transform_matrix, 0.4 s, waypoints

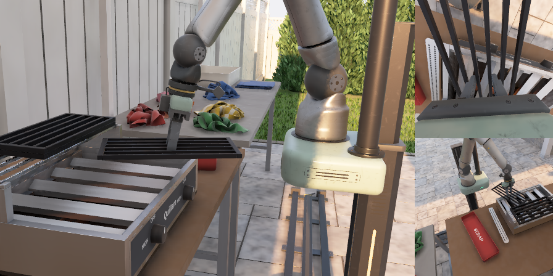R 400 294 159, 17 6 -98, -35 94 0, 36. Camera 111 1259 441, 20 -95 -26, -98 -21 3
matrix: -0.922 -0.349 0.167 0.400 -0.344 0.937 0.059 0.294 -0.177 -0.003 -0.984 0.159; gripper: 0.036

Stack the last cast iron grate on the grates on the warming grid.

matrix: -0.789 -0.596 0.147 0.393 -0.588 0.803 0.101 0.311 -0.179 -0.007 -0.984 0.202; gripper: 0.026
